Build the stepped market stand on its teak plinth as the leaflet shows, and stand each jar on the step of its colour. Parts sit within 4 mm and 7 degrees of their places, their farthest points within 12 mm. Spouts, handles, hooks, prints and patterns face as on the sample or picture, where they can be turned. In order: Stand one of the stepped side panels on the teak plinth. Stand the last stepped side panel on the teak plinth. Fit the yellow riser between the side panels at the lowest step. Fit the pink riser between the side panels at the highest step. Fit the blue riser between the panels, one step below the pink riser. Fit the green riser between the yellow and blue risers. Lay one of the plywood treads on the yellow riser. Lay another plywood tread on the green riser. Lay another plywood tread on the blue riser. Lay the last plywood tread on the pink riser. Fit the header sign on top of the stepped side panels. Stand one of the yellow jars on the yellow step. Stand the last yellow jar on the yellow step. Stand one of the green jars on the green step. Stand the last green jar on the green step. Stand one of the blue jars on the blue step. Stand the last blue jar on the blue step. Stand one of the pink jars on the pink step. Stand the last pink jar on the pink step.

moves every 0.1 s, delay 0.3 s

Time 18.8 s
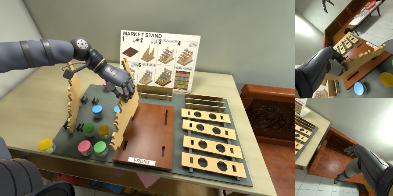C547 R640556273500600500537500593096t515488623i521606624m504606625r487607622l472604602e618521173 L478601350522598497406522526004t515464625i520445626m504445625r488446621l472447608e388544312 E522546

L500503500
hold
hold
L501502500500500499500
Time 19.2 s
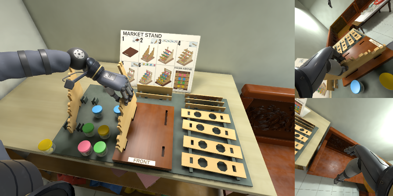C547 R640556273500600500537500593096t515488623i521606624m504606625r487607622l472604602e618521173 L478605351523597498405523522004t515464625i520445626m504445625r488446621l472447608e387545311 E522546

L502504500
L501504500
L500502499
L499501499
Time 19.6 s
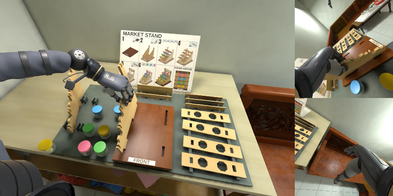C547 R640556273500600500537500593096t515488623i521606624m504606625r487607622l472604602e618521173 L478607351524597498405524522004t515464625i520445626m504445625r488446621l472447608e387546311 E522546

L499501500501501500500
L499501501501502500500
L499500501500502500500
L499500500
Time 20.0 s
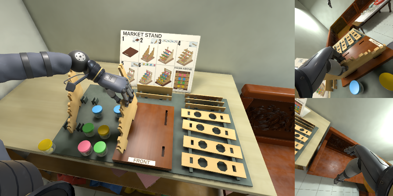C547 R640556273500600500537500593096t515488623i521606624m504606625r487607622l472604602e618521173 L478608351524597498405524523004t515464625i520445626m504445625r488446621l472447608e387546311 E522546

L499501499
L498501499500499500500
L497501500500497500500
L500500500500497502500e498504498
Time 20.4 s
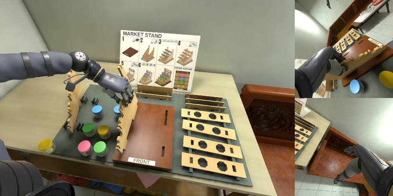C547 R640556273500600500537500593096t515488623i521606624m504606625r487607622l472604602e618521173 L478608351524597498406524524004t515464625i520445626m504445625r488446621l472447608e387546311 E522546

L504500500500499504500e503503504
L509500499500500507500
L513500499501500510500
L515501498502500512500
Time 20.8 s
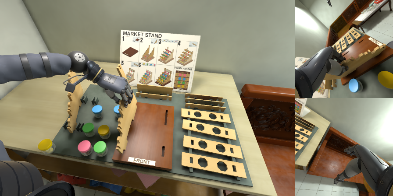C547 R640556273500600500537500593096t515488623i521606624m504606625r487607622l472604602e618521173 L478608351521598498405521521004t515464625i520445626m504445625r488446621l472447608e387547311 E522546

L514503497502500512500
L510505497501500509500
L506508498501500505500
L502509499500500503500
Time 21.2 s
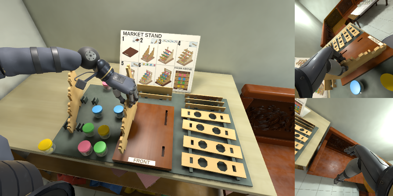C547 R640556273500600500537500593096t515488623i521606624m504606625r487607622l472604602e618521173 L483609351505600500402505521004t515464625i520445625m504445625r488446621l472447608e393542318 E522546

L500508499
L499506499
L499504499
hold
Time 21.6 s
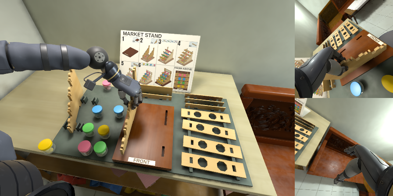C547 R640556273500600500537500593096t515488623i521606624m504606625r487607622l472604602e618521173 L485611351499600501402499521004t514464625i520445625m504446625r488446621l472447608e397541320 E522546

hold
L499505498501500499500t502476490i500515493
L499505498502500499500t503474489i499516493m500506497r500502499
L498505498502500499500e494507496
L498505498502500499500e495510497
Lt503475490i501518492e497505498
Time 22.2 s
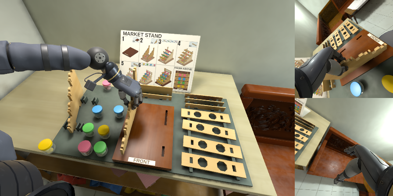C547 R640556273500600500537500593096t515488623i521606624m504606625r487607622l472604602e618521173 L485611351500600503402500521003t514464625i521446625m504446625r488446621l472447609e396541320 E522546

hold
hold
hold
L499505500
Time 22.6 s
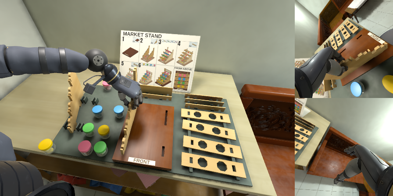C547 R640556273500600500537500593096t515488623i521606624m504606625r487607622l472604602e618521173 L485611350501600505402500521003t513464624i517446625m504446625r487446621l472447609e395543319 E522546

L498506499501499499500
L498506499502499499500
L498507499502500499500
L498507499501500499500
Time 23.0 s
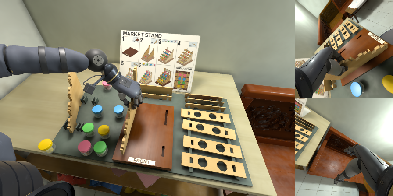C547 R640556273500600500537500593096t515488623i521606624m504606625r487607622l472604602e618521173 L485611350502600507402500520003t513464624i517446625m504446625r487446621l472447609e394543319 E522546

L498507499500500499500
Lt505475490m501505498l499501500
hold
hold
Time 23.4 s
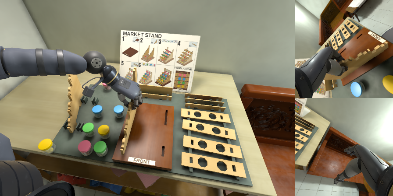C547 R640556273500600500537500593096t515488623i521606624m504606625r487607622l472604602e618521173 L485612350503600509402501521003t513464624i517446625m504446625r487446621l471447609e393543318 E522546

L498507499500500499500
L498507499501500499500
L498508500
L499507500500499499500
L499507500
